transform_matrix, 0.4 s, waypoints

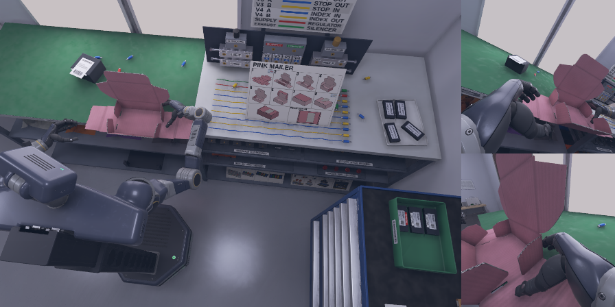R 575 -137 869, -23 71 -67, 83 50 24, 96, tips 28 -12 123, 20 97 126, 4 107 125, -12 107 121, -28 105 102. L 408 243 946, 32 -88 -35, -95 -30 -13, 64, tips 15 -7 124, 21 -86 125, 4 -86 125, -13 -87 122, -27 -89 109. Base. Camera -122 -560 2140, 38 5 -92, 11 -99 -1
right matrix: -0.506 0.831 -0.232 0.575 0.500 0.502 0.706 -0.137 0.703 0.241 -0.669 0.869; gripper: 0.096; thumb: 0.028 -0.012 0.123; index: 0.020 0.097 0.126; middle: 0.004 0.107 0.125; ring: -0.012 0.107 0.121; little: -0.028 0.105 0.102
left matrix: -0.008 -0.946 0.323 0.408 -0.377 -0.297 -0.877 0.243 0.926 -0.129 -0.355 0.946; gripper: 0.064; thumb: 0.015 -0.007 0.124; index: 0.021 -0.086 0.125; middle: 0.004 -0.086 0.125; ring: -0.013 -0.087 0.122; little: -0.027 -0.089 0.109
base: 0.000 0.000 0.000

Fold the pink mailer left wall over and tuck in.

right matrix: -0.530 0.821 -0.212 0.575 0.494 0.503 0.709 -0.134 0.689 0.272 -0.672 0.861; gripper: 0.085; thumb: 0.005 -0.005 0.123; index: 0.022 0.091 0.128; ring: -0.013 0.107 0.122; little: -0.028 0.104 0.103
left matrix: -0.006 -0.946 0.324 0.407 -0.376 -0.298 -0.877 0.244 0.927 -0.127 -0.354 0.856; gripper: 0.065; ring: -0.013 -0.086 0.122; little: -0.027 -0.088 0.109
